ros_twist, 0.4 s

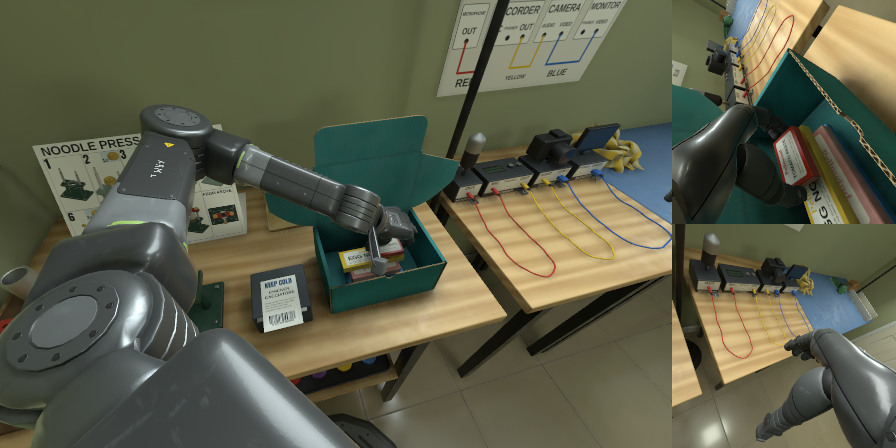R 518 -154 346, -1 0 -100, 100 0 -1, 96, tips 15 -12 123, 21 106 124, 4 106 125, -13 107 122, -28 104 102. L 464 207 83, 21 26 -94, -78 62 0, 74, tips 15 -2 125, 24 -91 126, 6 -91 126, -10 -43 56, -22 -41 51. Base. Head 37 46. Camera 59 50 595, 54 42 -73, 61 -79 0

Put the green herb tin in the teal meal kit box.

right_twist: {linear: {x: 0.000, y: 0.000, z: 0.000}, angular: {x: 0.00, y: 0.00, z: 0.00}}
right_gripper: {position: 0.096}
right_thumb: {thumb_x: 0.000, thumb_y: 0.000, thumb_z: 0.000}
right_index: {index_x: 0.000, index_y: 0.000, index_z: 0.000}
right_middle: {middle_x: 0.000, middle_y: 0.000, middle_z: 0.000}
right_ring: {ring_x: 0.000, ring_y: 0.000, ring_z: 0.000}
right_little: {little_x: 0.000, little_y: 0.000, little_z: 0.000}
left_twist: {linear: {x: -0.002, y: 0.002, z: 0.204}, angular: {x: 0.00, y: 0.00, z: 0.05}}
left_gripper: {position: 0.086}
left_thumb: {thumb_x: 0.000, thumb_y: 0.016, thumb_z: 0.000}
left_index: {index_x: 0.000, index_y: -0.013, index_z: 0.000}
left_middle: {middle_x: 0.000, middle_y: -0.013, middle_z: 0.000}
left_ring: {ring_x: 0.000, ring_y: 0.003, ring_z: 0.011}
left_little: {little_x: -0.001, little_y: 0.001, little_z: 0.009}
cmd_vel: {linear: {x: 0.000, y: 0.000}, angular: {z: 0.000}}
head: {pan: 0.00, tilt: 0.00}
